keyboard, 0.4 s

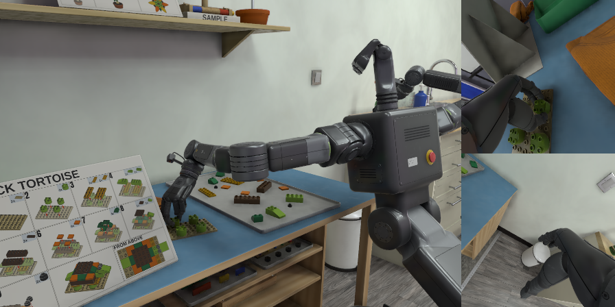R 677 251 1691, 0 100 0, -58 0 81, 96, tips 15 -12 123, 21 106 124, 4 106 125, -13 107 122, -28 104 102. L -176 483 1141, 0 100 0, 56 0 83, 24, tips 15 -28 124, 24 -66 125, 6 -66 125, -10 -43 56, -22 -42 50. Base. Camera 1254, 0 23 97, 100 0 0

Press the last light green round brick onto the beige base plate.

R> d1 L> d1 f9 x15
